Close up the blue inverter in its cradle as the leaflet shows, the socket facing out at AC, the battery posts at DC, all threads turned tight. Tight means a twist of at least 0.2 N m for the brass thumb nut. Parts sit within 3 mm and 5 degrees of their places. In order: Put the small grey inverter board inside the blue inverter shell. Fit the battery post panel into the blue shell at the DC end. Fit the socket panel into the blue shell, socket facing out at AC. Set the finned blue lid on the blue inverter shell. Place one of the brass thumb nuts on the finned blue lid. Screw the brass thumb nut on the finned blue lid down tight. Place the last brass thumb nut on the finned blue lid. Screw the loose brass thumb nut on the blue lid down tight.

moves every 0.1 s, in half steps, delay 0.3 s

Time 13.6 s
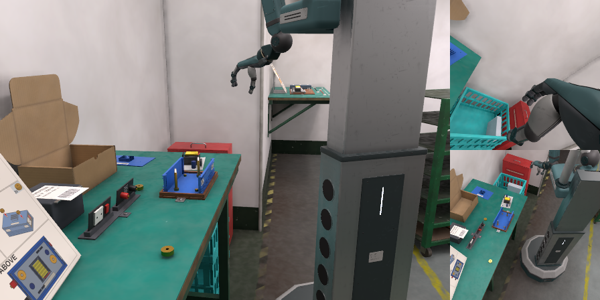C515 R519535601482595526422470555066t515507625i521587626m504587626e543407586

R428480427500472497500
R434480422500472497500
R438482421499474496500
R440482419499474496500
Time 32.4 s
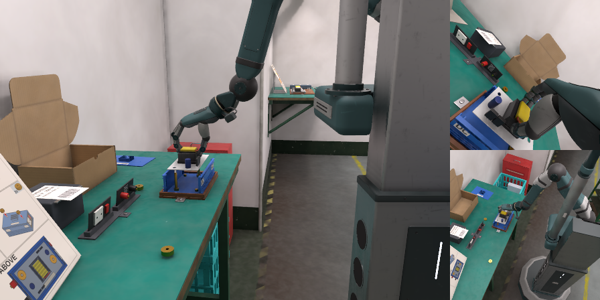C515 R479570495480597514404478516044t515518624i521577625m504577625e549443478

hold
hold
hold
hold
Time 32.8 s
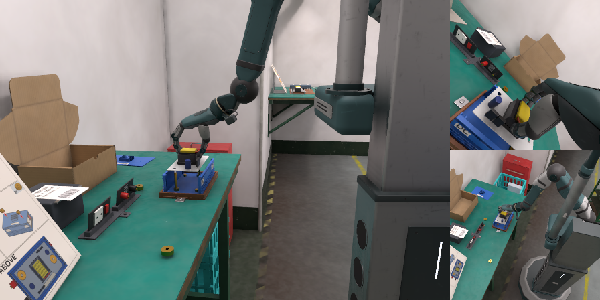C515 R479571495480597514404477516044t515518624i521577625m504577625e548444478

hold
R503490500t503524495
R503482500
hold
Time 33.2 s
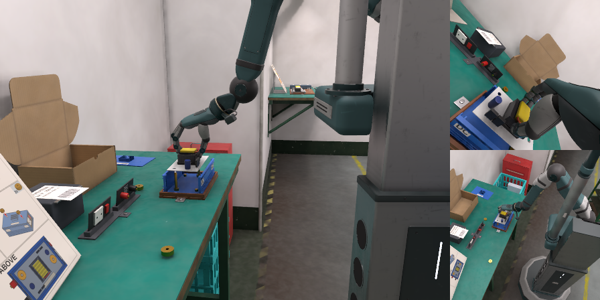C515 R478571495480597514404478516044t515518624i521577625m504577625e548444478

R500494500
hold
hold
hold
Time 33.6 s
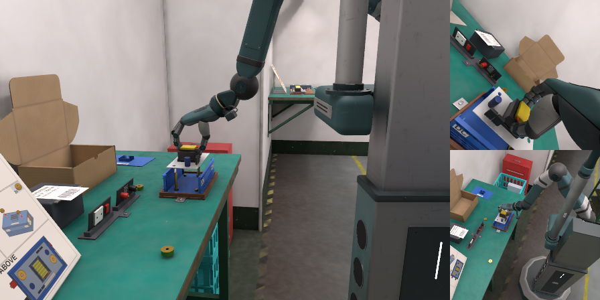C515 R479569495480597514404478516044t516518625i521577625m504577625e550442478

R500500503
R500500506500500497500
R500500506
R500500506501500499500
R501504504
R501506501501500499500
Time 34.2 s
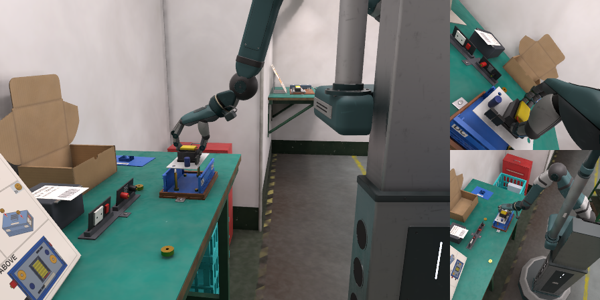C515 R479569495481597514404479516044t516518625i521577625m504577625e550442478

R500508500
R500508500
R501510499500500500500
R501510499
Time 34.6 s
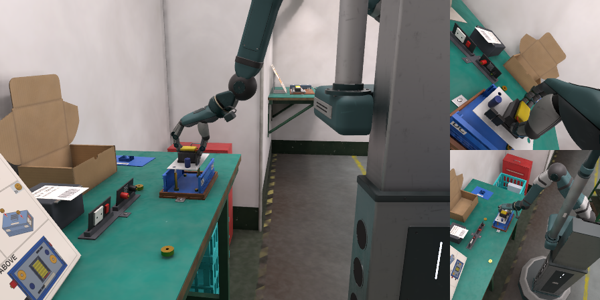C515 R479570496482597515403479516044t516518625i521577625m504577625e549443478

R500510500
R501508501
R501508501
R500510500
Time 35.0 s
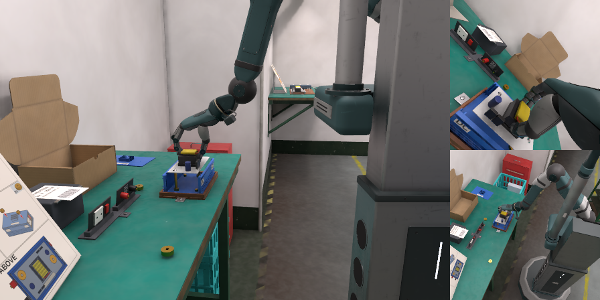C515 R479573496482597515403480515044t516518625i521577625m504577625e548445479

R501512499
R501514499
R500498500
hold
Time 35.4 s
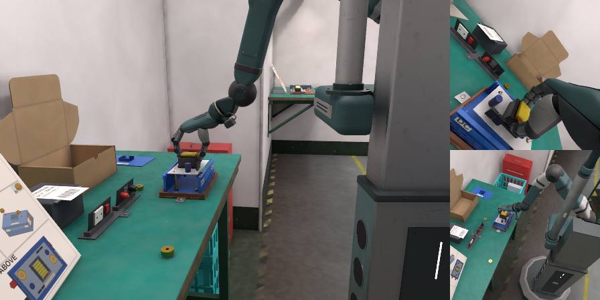C515 R479574496482597515403479516044t516518625i521577625m504577625e547446479

hold
hold
hold
hold
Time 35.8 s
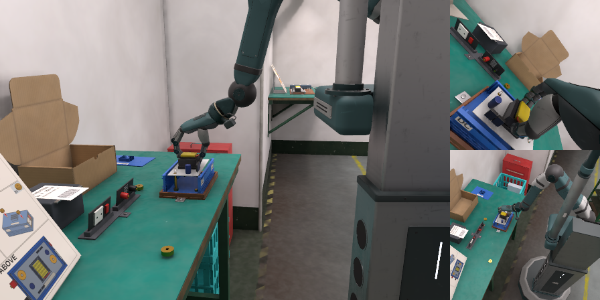C515 R478574496482597515403480516044t515518625i521576625m504577625e547446479

R503498500
hold
R503498500
R503498500500500503500
R503500500
R503504500
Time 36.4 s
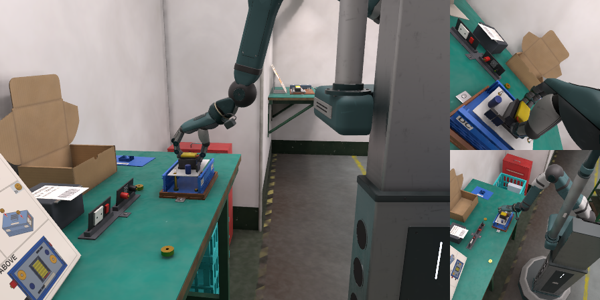C515 R479574496482597515403480515044t516518625i521577625m504577625e547446479

R501506501500500500500
R501506501
R500508500
R500510500
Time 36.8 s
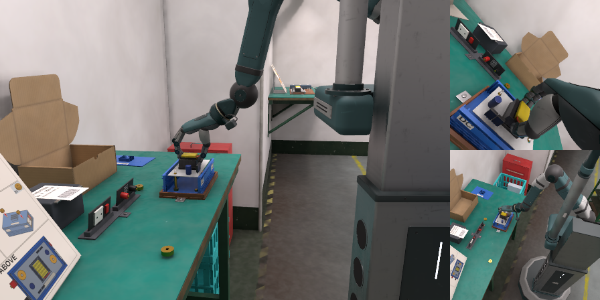C515 R479575496481597515404479516044t516518625i521577625m504577625e546447479

R501510501
R503508500
R501508499
R500508500
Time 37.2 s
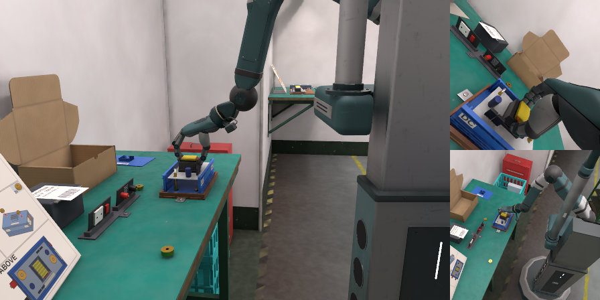C515 R479577496481597515404479516044t516518625i521577625m504577625e545448480

R501508501
R501508501
R500510500
R500510500
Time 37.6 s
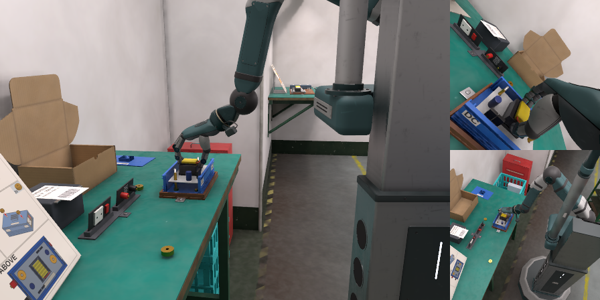C515 R479579496481597515404479516044t516518625i521577625m504577625e544450480

R501508501
R503508500
R501508499
R500508500
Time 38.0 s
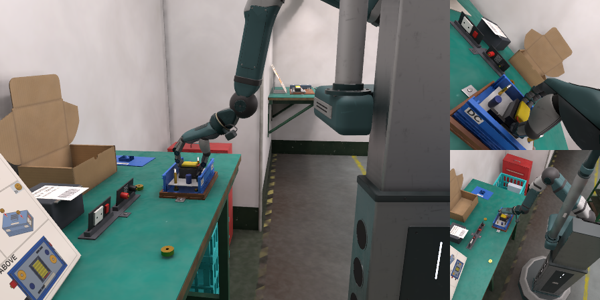C515 R479582496481597515404479516044t516518625i521577625m504577625e543452480

R503512500
R503512500
R501496501
hold
